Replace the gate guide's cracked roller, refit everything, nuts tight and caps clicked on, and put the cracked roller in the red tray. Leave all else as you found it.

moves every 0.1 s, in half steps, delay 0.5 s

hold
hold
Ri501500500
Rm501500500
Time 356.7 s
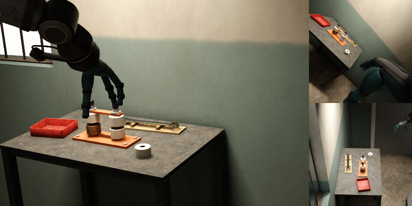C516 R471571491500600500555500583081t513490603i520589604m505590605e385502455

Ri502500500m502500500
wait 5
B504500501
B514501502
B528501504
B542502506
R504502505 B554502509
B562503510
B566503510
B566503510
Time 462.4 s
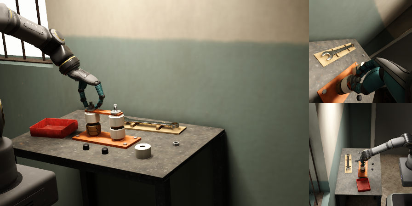C516 R448602604500600501590500456026t513520605i520559606m505559605e392527546

R502498496
hold
hold
hold
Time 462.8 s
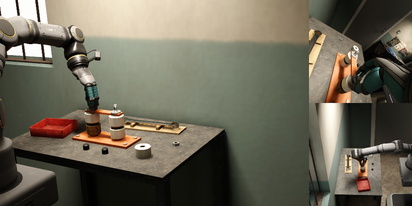C516 R447602604500600501531500405026t513520605i520559606m505559605e401543559

Rt500502500i500497500m500499500
Rt500506500i500494500m500493500
Ri500494500m500490500
Rt500505500i500494500m500495500
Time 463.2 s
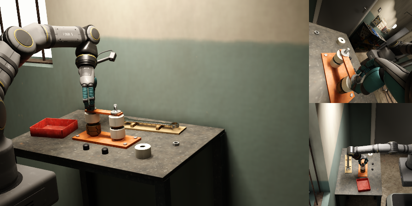C516 R448602604500600500495500400026t513520605i520559606m505559605e409549562

Rt500505500i500494500m500500499
Rt500503499i500498499m500497498
Rt501508497i499497498m500494497
Rt501513495i499495497m499491497
R500500500500498500500t501514495i499494498m499491497
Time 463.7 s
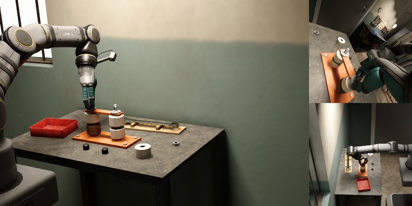C516 R448602604500600500495500400018t513524605i520554606m505555606e409549562

R500500500500464500500
R500500500500422500500
R500500500503384500500m500490497
R502498499500366500500
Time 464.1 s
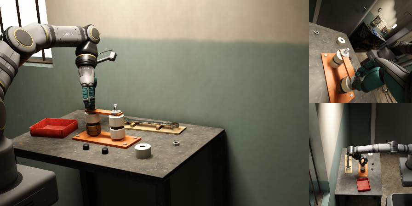C516 R448602604500600500495500400014t513526605i520551605m506555605e409549562

R502498499500358500500
R502498499499356498500
R502498499500356500500
R502498499500358500500
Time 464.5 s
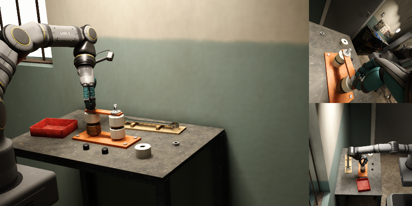C516 R448602604500600500511500401012t514527604i520550605m505555605e406547561

R500500497500358500500
R500500497500358500500t498513496i499497499m500491496
R500500497500358500500
R500502497501360502500
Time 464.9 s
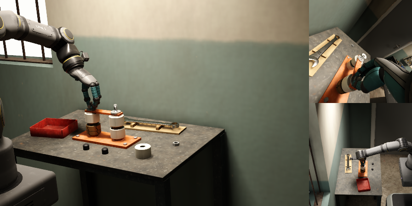C516 R448602604500600500577500436012t514527604i520549605m505554606e393532551

R500500497501376502500
R502500496502398499500
R503500498502414499500
R503500498502424499500t497512496m500489495
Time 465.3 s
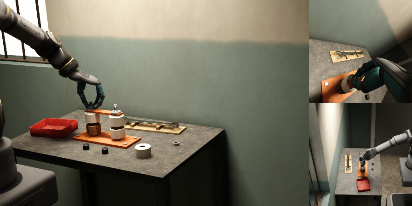C516 R448602604500600500599500510012t515527604i520549604m505554606e393519535

R506500498500424500500
R506500498500424500500
R504500499500422500500
R504500499501412502500
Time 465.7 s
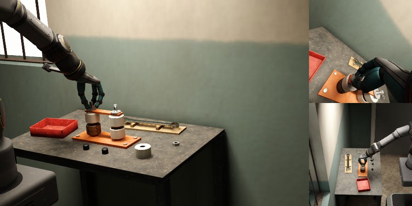C516 R447602604499600499567501574012t514527604i520549605m505555606e403513524

R504500499501394502500
R506500501501376504500
R506500501501364504500
R506500501500360503500
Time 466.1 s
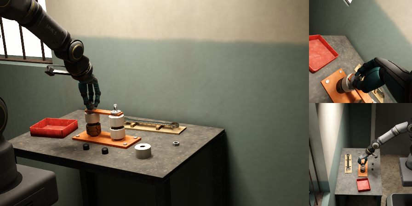C516 R447602604501600499525501597012t514528604i520550605m505555606e414513520

R506500501501358502500
R506500501500358500500t497512496i500498499
R506500501498358501500
R504500502498360501500
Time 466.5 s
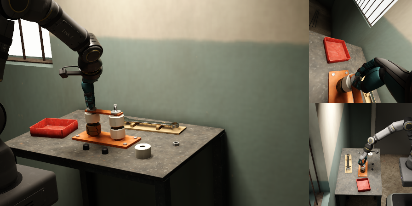C516 R447602604501600499475501597012t513527604i520549605m505555606e423516521

R503500500498360501500
R503500500498360501500
R503500500497360500500
R503500500497380500500
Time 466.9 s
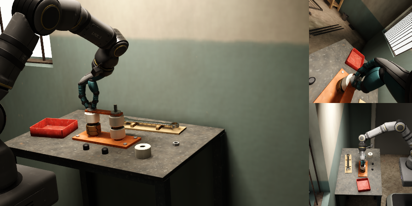C516 R447602604501600500413501550012t513527604i520549604m505554606e436526530

R501500502497422500500
R500500500498462501500
hold
hold
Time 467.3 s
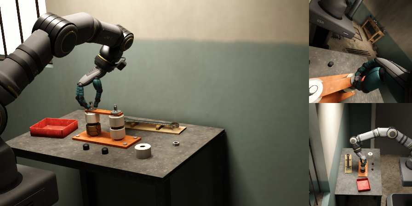C516 R448602604500600501407500463012t513527604i520549604m505555606e439545547

hold
Rt499509497m500490496
Rt499503499i500499500m500496499
Rt500499500i500501500m500501500
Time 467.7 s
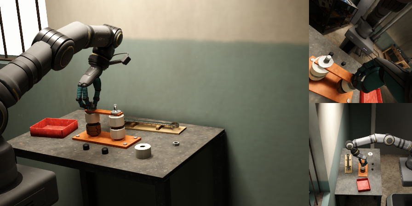C516 R448602604500600500431500428012t512527604i520549604m505555606e436550553

Rt500499500
Rt500498500i500502500m500503500
Rt500498500i500503500m500503500
Rt500496500i500505500m500504500
hold
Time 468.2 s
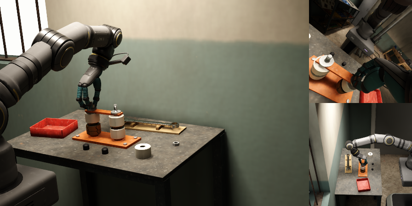C516 R448602604500600500432500426013t512527604i520549604m505555606e435550553

hold
Rt500498500i500503500m500500499
Ri500502500
R502498499i500502501
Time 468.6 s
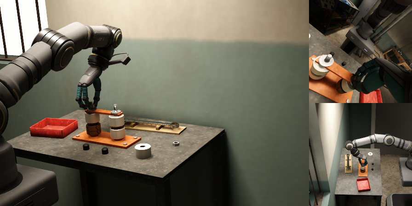C516 R447602604500600500432500427017t512525604i520552604m505557606e435550553

R502496499500504500500t501499500m500499500
R502496499502540499500
R502498499502582499500
R502498499500620500500
R502498499501636502500
R500498500501640502500i500501500
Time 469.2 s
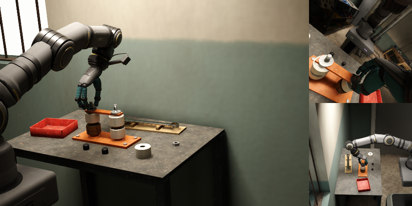C516 R447602604500600500432500427025t512521604i520557605m505559605e435550553

R500498500501642502500
R502498499501642502500
R502498499501642502500e445408421
R503500498501642502500
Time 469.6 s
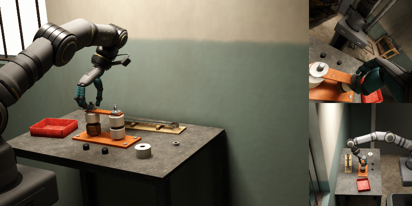C516 R448602604501600500411501454025t513520604i520558605m505558605e439545548

R502500499501640502500
R503500498500640500500
R503500498500638500500
R502500499502622499500
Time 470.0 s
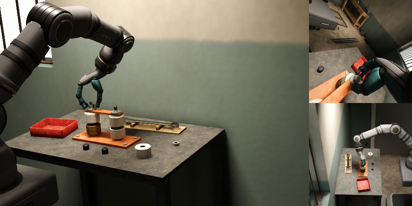C516 R447602605501600500405501531026t513520604i520559605m505558605e439531533

R502498499502604499500
R500498500502588499500
R501498502500580500500
R500498503501576502500
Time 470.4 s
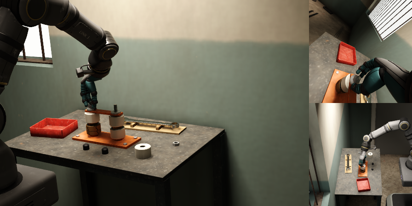C516 R448602604500600500457500590026t513520604i520559605m505558605e427518523

R500498503501574502500
R500498503503574500500
R501498502500586500500
R502498503500606497500
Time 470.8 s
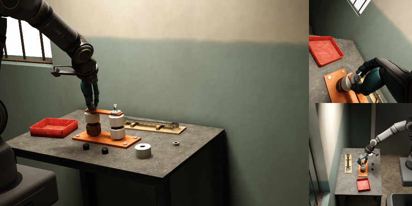C516 R448602604500600499519501598026t513520604i520559605m505558605e415513519

R504496502500626497500
R504496502499638496500
R503496500500642497500
R500500500499642498500
